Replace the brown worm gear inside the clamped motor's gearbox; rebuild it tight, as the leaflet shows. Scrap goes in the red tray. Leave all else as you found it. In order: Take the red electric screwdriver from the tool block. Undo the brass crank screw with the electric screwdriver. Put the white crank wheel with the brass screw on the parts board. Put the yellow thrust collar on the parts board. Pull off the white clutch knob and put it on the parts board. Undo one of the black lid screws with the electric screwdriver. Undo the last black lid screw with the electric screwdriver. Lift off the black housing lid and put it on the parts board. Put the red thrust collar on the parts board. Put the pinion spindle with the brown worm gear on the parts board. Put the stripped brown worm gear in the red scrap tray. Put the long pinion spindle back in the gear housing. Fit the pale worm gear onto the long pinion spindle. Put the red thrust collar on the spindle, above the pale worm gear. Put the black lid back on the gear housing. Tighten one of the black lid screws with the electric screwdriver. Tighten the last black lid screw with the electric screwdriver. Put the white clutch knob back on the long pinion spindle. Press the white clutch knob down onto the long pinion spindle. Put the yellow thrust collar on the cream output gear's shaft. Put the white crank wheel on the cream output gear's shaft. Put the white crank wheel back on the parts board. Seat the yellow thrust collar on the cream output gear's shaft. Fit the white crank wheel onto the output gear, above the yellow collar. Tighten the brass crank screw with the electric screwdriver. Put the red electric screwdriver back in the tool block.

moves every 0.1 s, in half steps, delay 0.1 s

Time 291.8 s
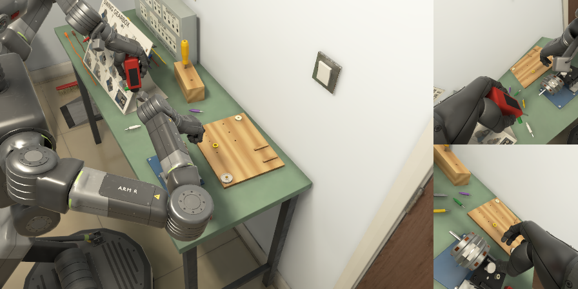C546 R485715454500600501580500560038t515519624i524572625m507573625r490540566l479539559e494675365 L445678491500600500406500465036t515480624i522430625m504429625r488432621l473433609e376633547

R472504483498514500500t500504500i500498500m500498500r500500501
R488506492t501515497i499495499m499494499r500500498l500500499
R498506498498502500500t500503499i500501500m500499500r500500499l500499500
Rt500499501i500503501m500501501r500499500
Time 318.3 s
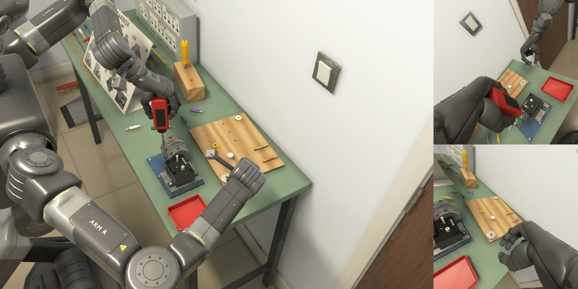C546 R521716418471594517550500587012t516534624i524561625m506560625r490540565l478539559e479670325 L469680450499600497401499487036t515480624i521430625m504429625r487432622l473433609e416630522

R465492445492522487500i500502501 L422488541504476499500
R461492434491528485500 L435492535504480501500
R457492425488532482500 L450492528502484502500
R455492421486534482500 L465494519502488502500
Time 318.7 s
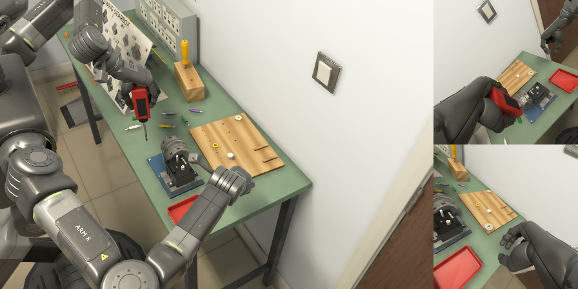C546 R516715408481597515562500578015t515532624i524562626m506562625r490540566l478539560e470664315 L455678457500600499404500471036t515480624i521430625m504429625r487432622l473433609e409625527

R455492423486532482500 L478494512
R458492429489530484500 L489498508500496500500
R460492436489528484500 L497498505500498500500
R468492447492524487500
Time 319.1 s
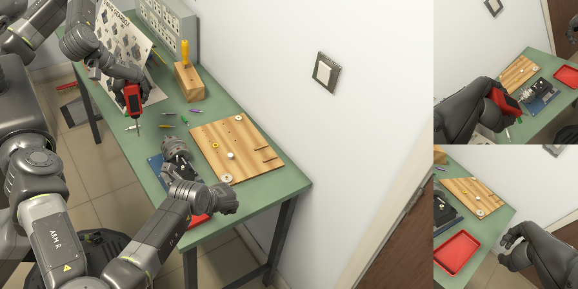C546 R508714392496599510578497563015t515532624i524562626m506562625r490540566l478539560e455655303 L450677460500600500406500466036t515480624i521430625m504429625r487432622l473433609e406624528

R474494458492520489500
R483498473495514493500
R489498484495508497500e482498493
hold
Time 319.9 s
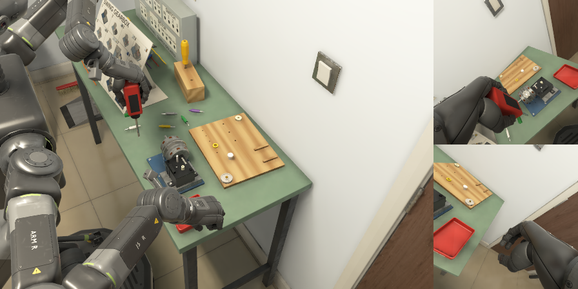C546 R503713382506600504586493550015t515532624i524562626m506562625r490540566l478539560e445650299 L450677460500600500406500465036t515480624i521430625m504429625r487432622l473433609e406624528

hold
hold
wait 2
R502500502 L500498502
hold
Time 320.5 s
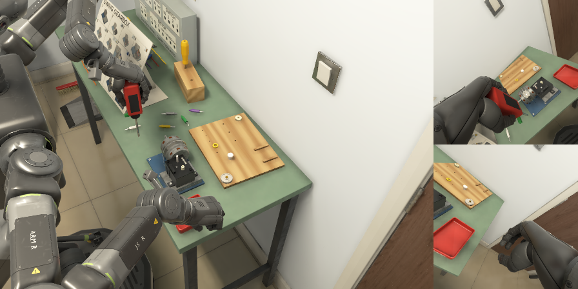C546 R503713382506600504586493550015t515532624i524562626m506562625r490540566l478539560e444650298 L450677460500600500406500465036t515480624i521430625m504429625r487432622l473433609e406624528

hold
hold
L498498502 B500501500
B501507500
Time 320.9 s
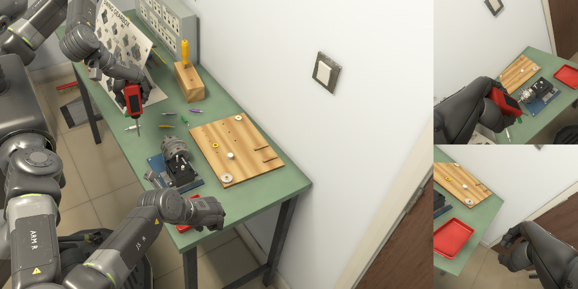C546 R503713382506600504586493550015t515532624i524562626m506562625r490540566l478539560e444650299 L450677460500600500406500465036t515480624i521430625m504429625r487432622l473433609e406624528

B502518501
B503532501
Lm500513495r501506498 B504544501
R496494511 B505555501
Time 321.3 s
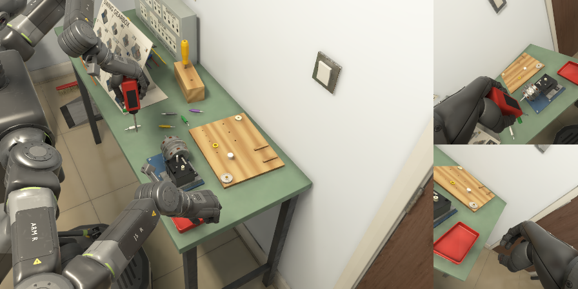C546 R499714389506600504586493550015t515532624i524562626m506562625r490540566l478539560e442650305 L447678467500600501406500465036t515480624i521430625m504429625r487432622l473433609e403625535

B506561502
B507564502
B507564502
B506563502
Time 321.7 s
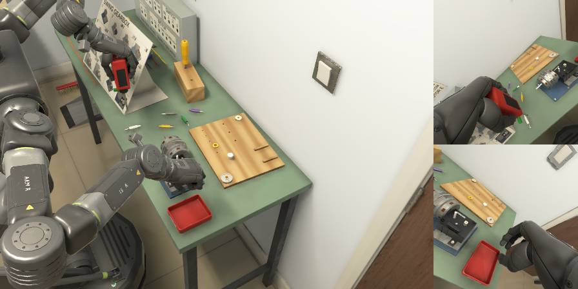C546 R488713415506600504586493551015t515532624i524562626m506562625r490540566l478539560e433650327 L435678492500600500406500465036t515480624i521430625m504429625r487432621l473433609e392625557

B505556502
B504547501
B504536501
B503523501
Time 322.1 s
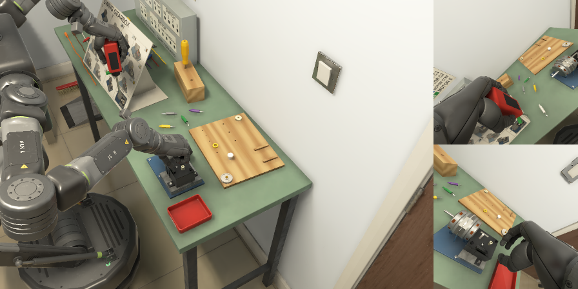C546 R479713436506600503586493551015t515532624i524562626m506562625r490540566l478539560e423650349 L425678513500600500407500464036t515480624i521430625m504429625r487432621l473433609e382624578

B501510501
hold
hold
hold
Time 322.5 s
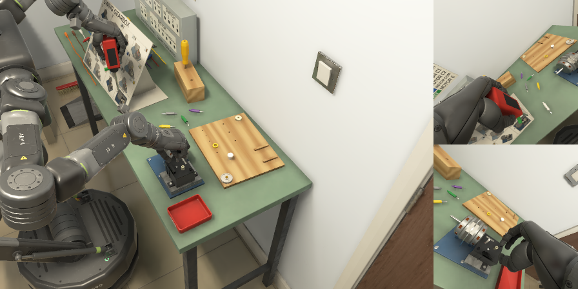C546 R478713439506600504586493551015t515532624i524562626m506562625r490540566l478539560e420650355 L424678516500600500407500464036t515480624i521430625m504429625r487432621l473433609e380624584

hold
hold
hold
hold
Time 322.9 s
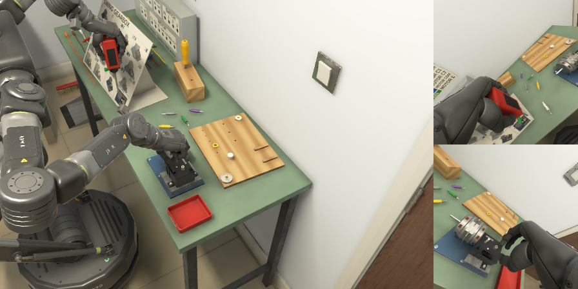C546 R478713439506600504585493551015t515532624i524562626m506562625r490540566l478539560e421650355 L424678516500600500407500464036t515480624i521430625m504429625r487432621l473433609e379624584

hold
hold
hold
R495506507
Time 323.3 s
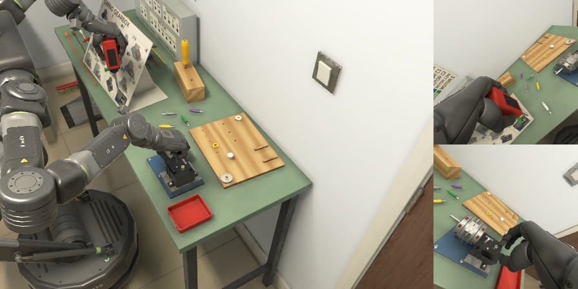C546 R478713439506600504586493551015t515532624i524562626m506562625r490540566l478539560e420650355 L424678516500600501407500464036t515480624i521430625m504429625r487432621l473433609e379624584

R492516512
R491524516
R491526516
R492520512
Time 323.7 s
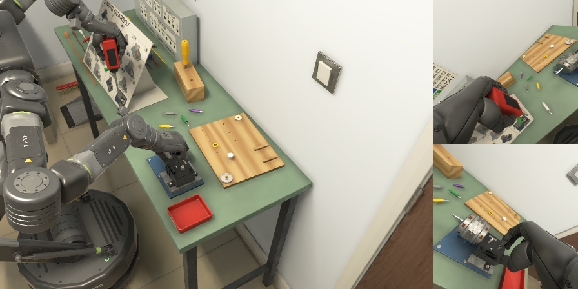C546 R477717441506600504585493551015t515532624i524562626m506562625r490540566l478539560e422651355 L424678516500600500407500464036t515480624i521430625m504429625r487432621l473433609e379624584

R493514507
hold
hold
R498498502
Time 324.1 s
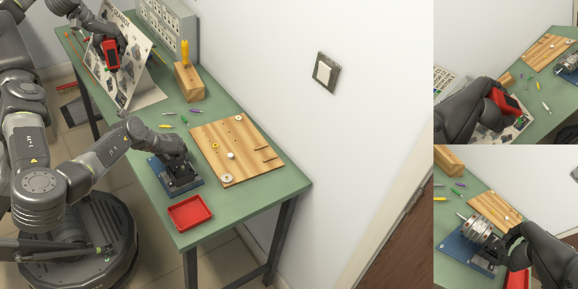C546 R476719442506600504585493551015t515532624i524562626m506562625r490540566l478539560e424652356 L424678516500600500407500464036t515480624i521430625m504429625r487432621l473433609e379624584

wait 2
R500506502498502500500
R500514502
R498522502500502500500
R498526500500502498500
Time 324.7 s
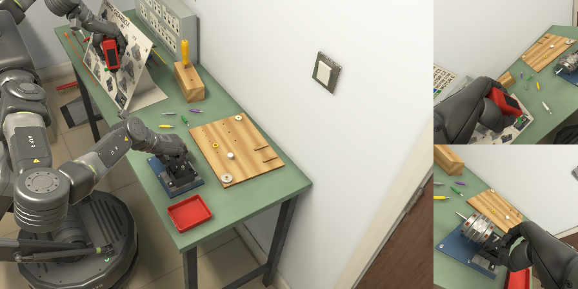C546 R476721442506600503586493551015t515532624i524562626m506562625r490540566l478539560e425653357 L424678516500600500407500464036t515480624i521430625m504429625r487432621l473433609e379624584

R498526500
R498522502500502500500
R500514502
R500508502
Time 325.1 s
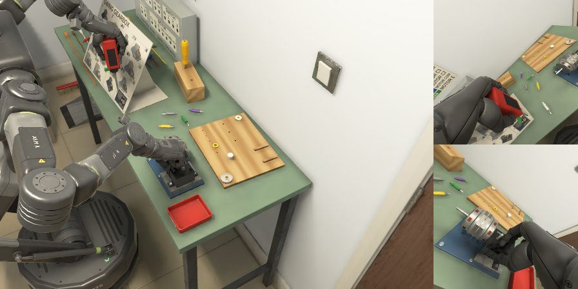C546 R476726442506600503587493550015t515532624i524562626m506562625r490540566l478539560e427654357 L424678516500600500407500464036t515480624i521430625m504429625r487432621l473433609e379624584

hold
hold
hold
Ri500498500m500499500
Rt500504500i500495500m500495500
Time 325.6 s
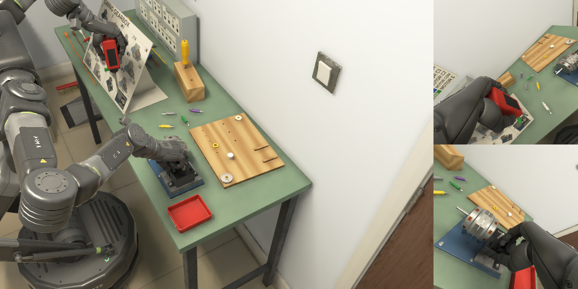C546 R476727442506600503587493549015t515532624i524562626m506562625r490540566l478539560e427654358 L424678516500600500407500464036t515480624i521430625m504429625r487432621l473433609e379624584

Ri500495500
Rt500504500i500494500m500495500
Rt500504500i500494500m500495500
Ri500494500m500495500
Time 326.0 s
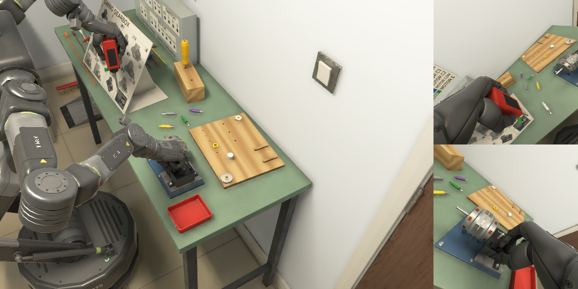C546 R476727442506600503587493549007t515535624i524557626m506557625r490540566l478539560e427654358 L424678516500600500407500464036t515480624i521430625m504429625r487432621l473433609e379624584

Rt500499500i500499499m500497500
R498500500t500504499i499497499m500499499l501500499
Rt501510497i499496498m500498498r500500497l501500497
hold
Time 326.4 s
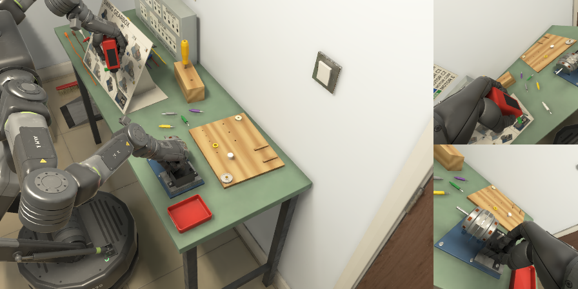C546 R476727442506600503587493549005t515534625i524554626m506554626r490540566l478539560e427654358 L424678516500600500407500464036t515480624i521430625m504429625r487432621l473433609e379624584

Rt501510497i499495498m499496498r500500497
Rr500500497l501500498
Rl501501498
Rr500500497l501500498
Rr500500497l500500498
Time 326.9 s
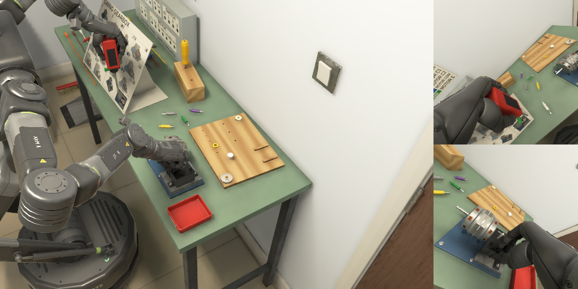C546 R476727442506600503587493549003t515536624i524554626m506555625r490540561l479540555e427654358 L424678516500600500407500464036t515480624i521430625m504429625r487432621l473433609e379624584

Lt501462486
R498496502r500501497l500500498
R498488502
R498482502
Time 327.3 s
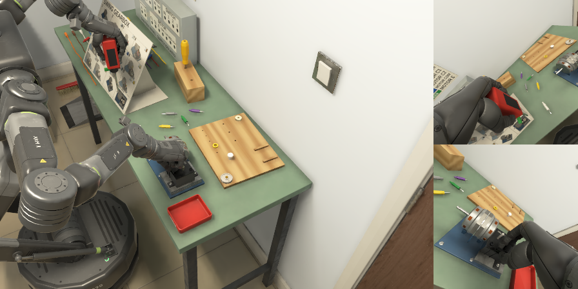C546 R476727442506600503587493549003t515536624i524554626m506555625r490540558l479540553e427654358 L424678516500600500407500464036t515480624i521430625m504429625r487432621l473433609e379624584

R500478502r500501499l500501499
R500476502
R500476502
R498478500r499501499l500501499
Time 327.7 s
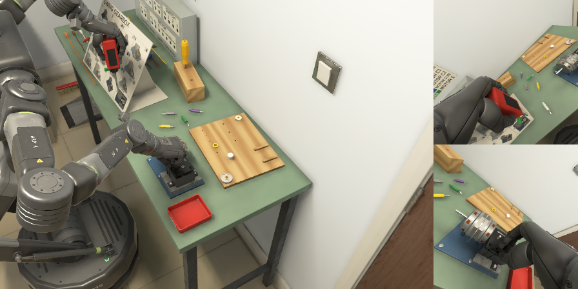C546 R476723442506600503587493549003t515536624i524554626m506555625r490541557l478541552e426653357 L424678516500600500407500464036t515480624i521430625m504429625r487432621l473433609e379624584

R498478502
R498476502
R500476500
R504474499
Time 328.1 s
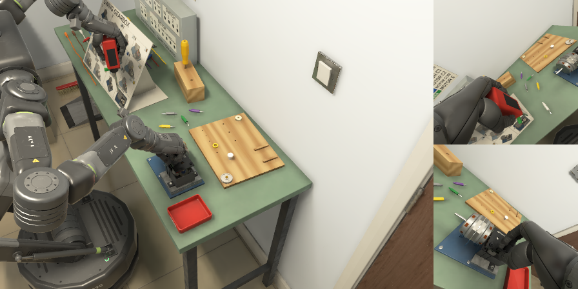C546 R476719442506600503587493549003t515536624i524554626m506555625r490542556l478542551e425652357 L424678516500600500407500464036t515480624i521430625m504429625r487432621l473433609e379624584

R516474501
R533474504
R554484508
R574494515
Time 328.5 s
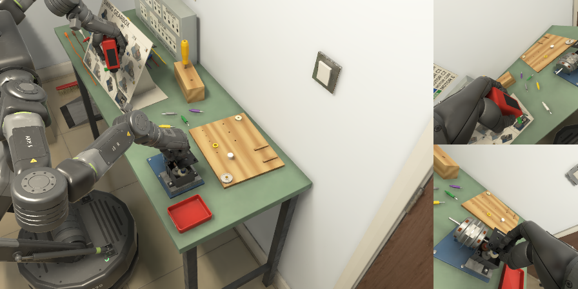C546 R480715442506600503587493549003t515536624i524554626m506555625r490542556l478542551e425652357 L424678516500600500407500464036t515480624i521430625m504429625r487432621l473433609e379624584

R588500522500496500500
R595502527500492498500
R598504532500488498500
R597508539500484498500
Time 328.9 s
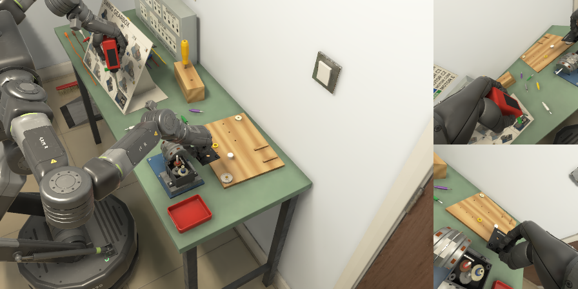C546 R498715446506600503585493553003t515536624i524554626m506555625r490542556l478542551e435658362 L424678516500600501407500464036t515480624i521430625m504429625r487432621l473433609e379624584

R595510541500482500500
R594510543500480498500e560528558
R593510541500480498500
R593508541500480498500
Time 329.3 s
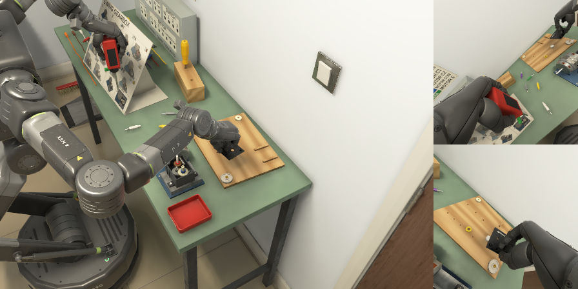C546 R517718454505600504577494563003t515536624i524554626m506555625r490542556l478542551e447665373 L424678516500600501407500464036t515480624i521430625m504429625r487432621l473433609e379624584

R593512541500482498500
R594510543500482498500
R593514541500482498500
R589520540500482498500
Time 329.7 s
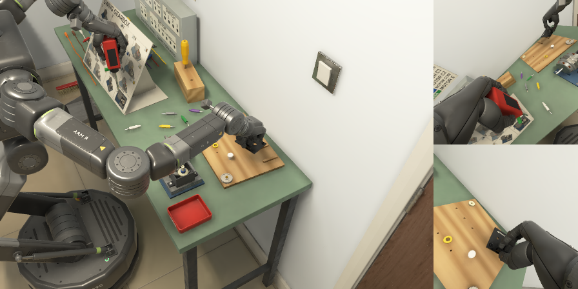C546 R536720463504600504569494573003t515536624i524554626m506555625r490542556l478542551e458670388 L424678516500600500407500464036t515480624i521430625m504429625r487432621l473433609e379624584

R575536533500484498500
R556552526500488498500
R529562513500494498500
R509562502
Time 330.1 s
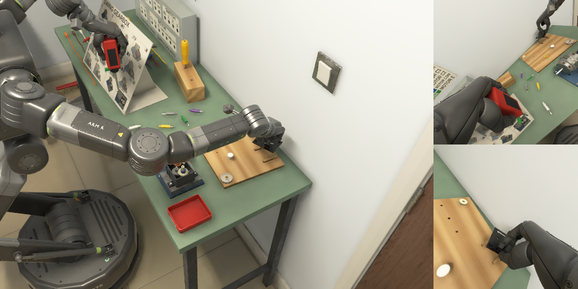C546 R550728469503600505561494579003t515536624i524554626m506555625r490542556l478542551e466675409 L424678516500600500407500464036t515480624i521430625m504429625r487432621l473433609e379624584

R497552496500500498500
R496536499
R498522500
R498512500
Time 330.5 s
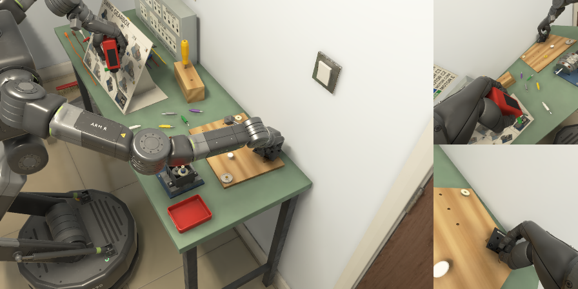C546 R550738469504600505560493579003t515536624i524554626m506555625r490542556l478542551e466680414 L424678516500600501407500464036t515480624i521430625m504429625r487432621l473433609e379624584

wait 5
Rt501506498i499496499m500498499r500501500
Rt500501500i500499500m500499500r500501500
Rt500499500i500501500m500501500r500499500
Rt500498500i500502500m500502500r500499500
Rt500498500i500502500m500502500
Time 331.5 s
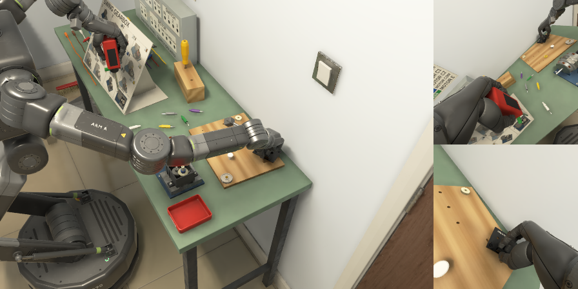C546 R550740469504600505560493579005t515535624i524554626m506555625r490542556l478542551e466681415 L424678516500600500407500464036t515480624i521430625m504429625r487432621l473433609e379624584

Rt500498500i500503500m500503500
Rt500495500i501510500m500506500r500499502l500499501
Rt500497500i500511500m500506500r500498503l501497503
Ri500510499r500499506l501498505
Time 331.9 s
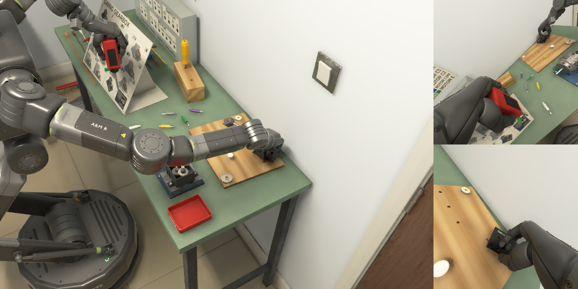C546 R550740469504600505560494579014t515531624i525560626m506560625r490541557l478541551e466681415 L424678516500600500407500464036t515480624i521430625m504429625r487432621l473433609e379624584

Ri499502499l501499503
Ri499498500r500500503l500500502
Rr500500502l500501503
Rr500500502
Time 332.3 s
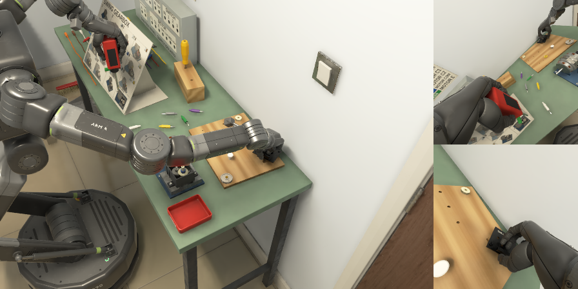C546 R550740469504600505560494579019t515530624i524565625m506563625r490540562l478539556e466681415 L424678516500600500407500464036t515480624i521430625m504429625r487432621l473433609e379624584

Ri500499500r500500502
R498492500r500500502l500500502
R498484500r500500502e503488495
R496474501
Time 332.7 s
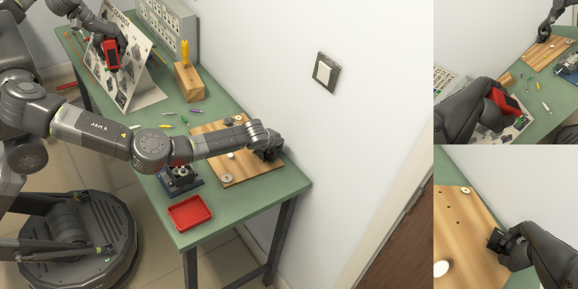C546 R551739469504600505560494579018t515530624i523563625m506563625r490540565l478540559e466681415 L424678516500600500407500464036t515480624i521430625m504429625r487432621l473433609e379624584

R489460498l501499501
R483452495
R465458488
R454472484
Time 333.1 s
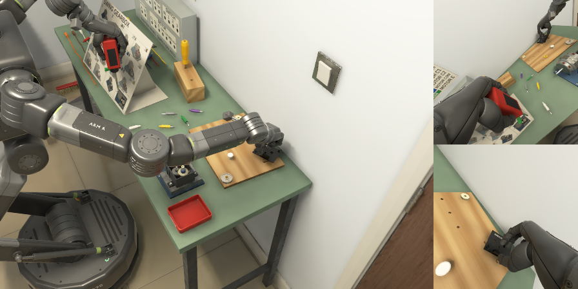C546 R549732468504600505560493579018t515530624i523563625m506563625r490540566l479539560e466678410 L424678516500600500407500464036t515480624i521430625m504429625r487432621l473433609e379624584

R454482484
R466488490
R481492497
hold
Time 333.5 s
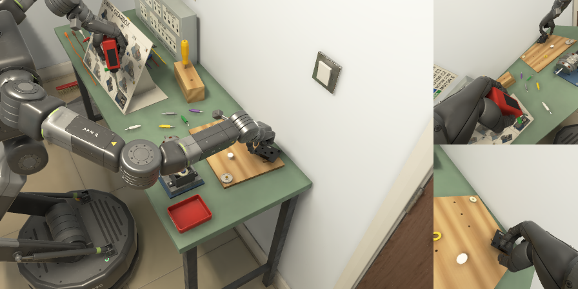C546 R541729466504600505561493579018t515530624i523563625m506563625r490540566l479539560e463676399 L424678516500600500407500464036t515480624i521430625m504429625r487432621l473433609e379624584

hold
hold
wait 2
R496496501
R496494499
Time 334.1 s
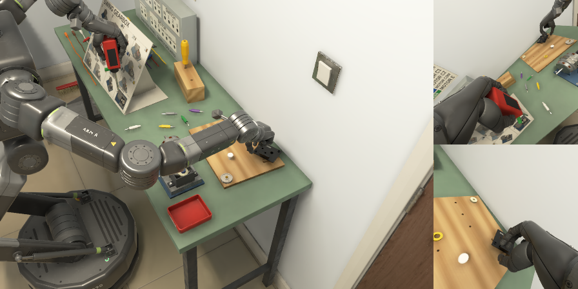C546 R541729466504600505560494579018t515530624i523563625m506563625r490540566l479539560e463676399 L424678516500600500407500464036t515480624i521430625m504429625r487432621l473433609e379624584

hold
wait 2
Ri500501500
Rt500493501i500508502m500495497
Rt500480503i497523503m499483482
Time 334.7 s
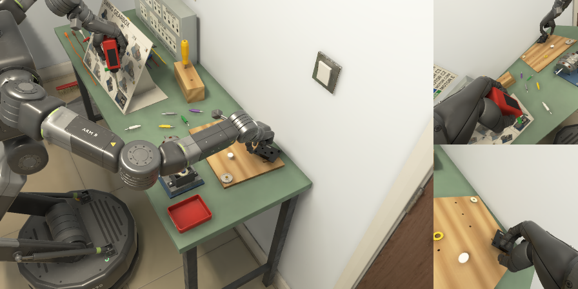C546 R541729465504600505560494579018t515530624i524564626m506563625r490540566l479539560e463676398 L424678516500600500407500464036t515480624i521430625m504429625r487432621l473433609e379624584

Rt500466501i496533501m499482465
Rt501465497i493533496m501485459
Rt501476496i494521495m501495470
Rm501499486
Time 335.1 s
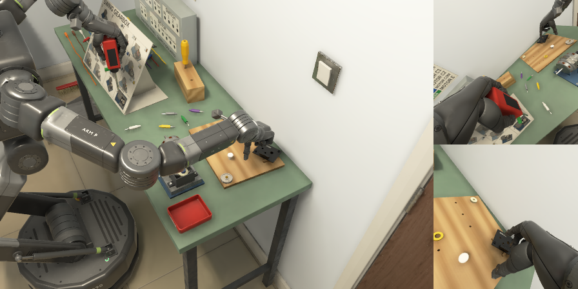C546 R541729465504600505560494579061t515495625i518599626m505543586r490540566l479539560e463676398 L424678516500600500407500464036t515480624i521430625m504429625r487432621l473433609e379624584

Rm500500495
Rm500501496
R496494501t500505501i500496501 Lt502462487m500514494
R492486500t500511501i500490502
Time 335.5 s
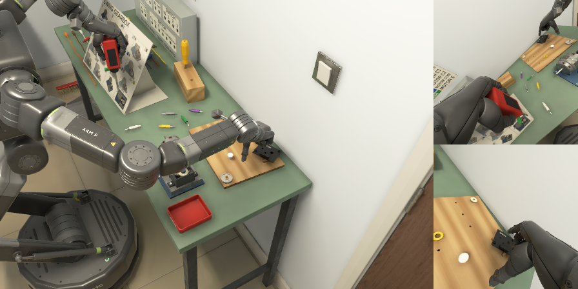C546 R541729465504600505560494579071t515489623i516606624m506543576r490540566l479539560e463676398 L424678516500600500407500464036t515480624i521430625m504429625r487432621l473433609e379624584

R486474499500502500500t500512501i500489501
R475460495500506500500t499511499i499488498
R460454491498510500500t499510494i499488492
R440456485498512502500t500512486i500487485
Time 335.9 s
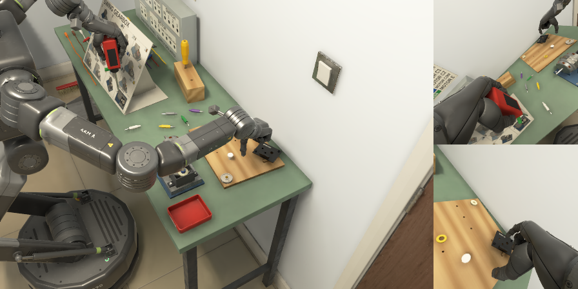C546 R538724465504600505562494578049t515503624i515591624m506543575r490540566l479539560e462674395 L424678516500600500407500464036t515481624i521430625m503430625r487433621l473433609e379624584

R423464482498514502500t501511484i501489485
R415476479498514502500t501509487i501490490e461472434
R413488480498514502500t501510494i501490496e463474442
R413496480498512502500t501510498i501491499
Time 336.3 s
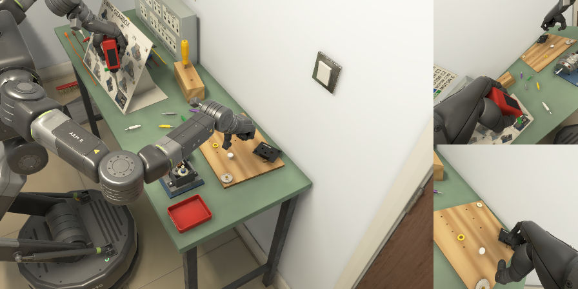C546 R523718461504600503570495572028t516516608i516575608m506543575r490540566l479539560e456669383 L424678516500600500407500464036t515481624i521430625m503430625r487433621l473433609e379624584

R411498480498512502500t501505499
R410498478499512504500i500496500
R410498478499514504500
R410498478498514502500i500498500
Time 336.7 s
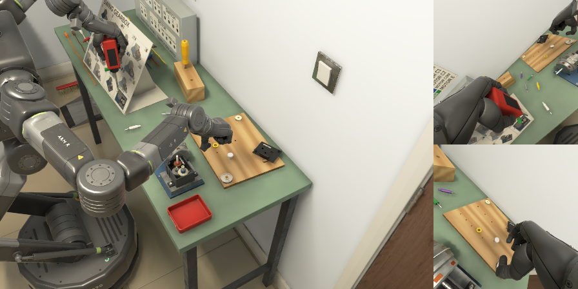C546 R506718456503600502576497565017t517523606i517568608m506543575r490540566l479539560e448665373 L424678516500600500407500464036t515481624i521430625m503430625r487433621l473433609e379625584

R411498480498512502500t500503500
R413498480498512502500t500504500
R415506479498512502500t500501500i501498499
R426522483498514502500t500502499i501496498m500500498r500500499l500500498
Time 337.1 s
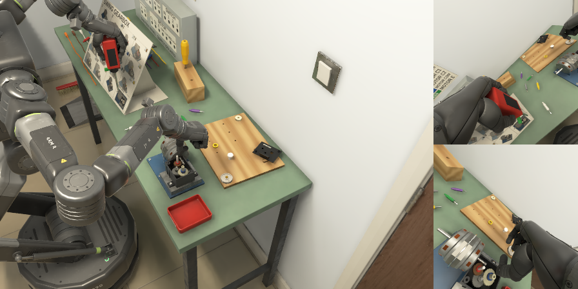C546 R489718452502600501581498558014t517526606i517567608m506543574r490540566l479539560e439661365 L424678516500600500407500464036t515481624i521430625m503430625r487433621l473433609e379625584

R442536486499514504500t500501500i500500499m500501500r500501500l500500499
R468544494499510504500t500502500i500498500m500500499r500500499
R487544498498506502500i499502501m500500501r500500501l500500501
R498532502
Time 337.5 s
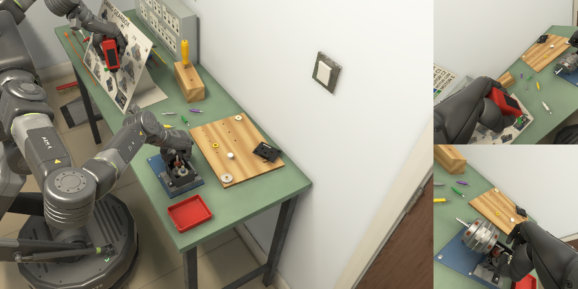C546 R479725449500600500586500551012t517527606i518565607m506544574r490540565l479539559e435659362 L424678516500600500407500464036t515481624i521430625m503430625r487433621l473433609e379625584

R500518502
hold
hold
hold
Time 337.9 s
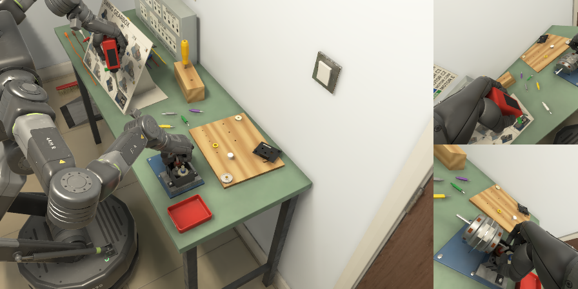C546 R480729449500600500586500551012t517528606i517566608m506543574r490540566l479539560e437660363 L424678516500600500407500464036t515481624i521430625m503430625r487433621l473433609e379624584

hold
hold
hold
R500500502
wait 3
R498506500
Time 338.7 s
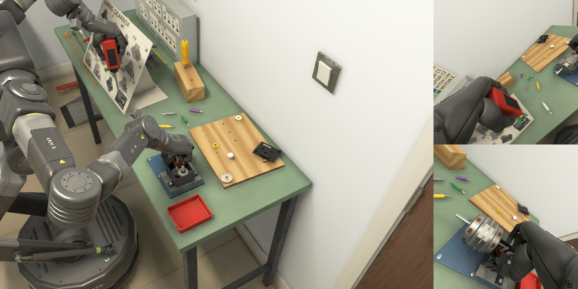C546 R480729449500600500586500551012t517528606i517566608m506543574r490540566l479539560e437660363 L424678516500600500407500464036t515481624i521430625m503430625r487433621l473433609e379625584

R498512500
R498518500
R498516502
R498512500
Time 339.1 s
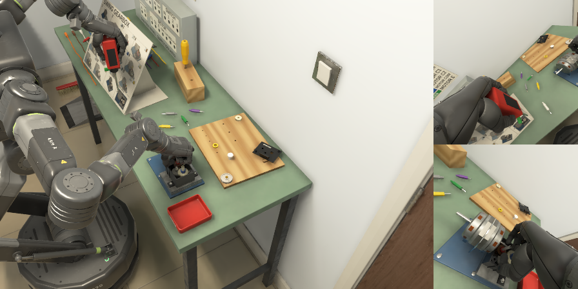C546 R480732449500600500586500551012t517528606i517566608m506543574r490540566l479539560e437661364 L424678516500600500407500464036t515481624i521430625m503430625r487433621l473433609e379625584

R498506500
R498502500
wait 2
Rt500505500i500496500
hold
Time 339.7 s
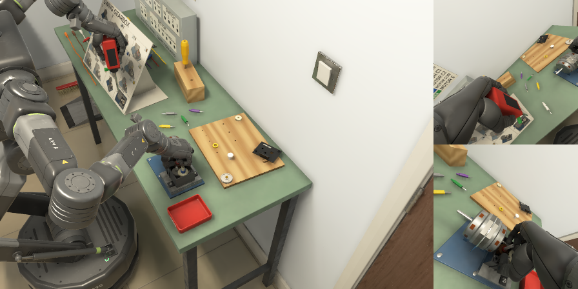C546 R480733449500600500586500551012t517528606i517566607m506543574r490540566l479539560e437661364 L424678516500600500407500464036t515481624i521430625m503430625r487433621l473433609e379624584

Ri500496500
Ri500496500
Ri500496500
Rt500501500i500496500
